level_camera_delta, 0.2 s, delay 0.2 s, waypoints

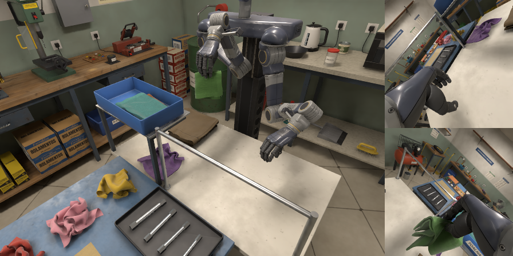R 54 384 919, -9 98 -19, -41 -21 -89, 7, tips 4 29 124, 21 47 125, 4 54 129, -13 50 123, -28 49 110. L 299 674 713, -16 97 -16, 93 20 30, 50, tips 15 -14 124, 21 -79 125, 4 -80 125, -12 -80 122, -28 -82 110. Base. Camera 845, -3 58 81, 100 5 0

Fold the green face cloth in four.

R559574503500500500493t515545479i497479489m501481489r502492496l500500500 L500500500500501499499t500500500i500500500m500500500r500501500l500500500 B500501500
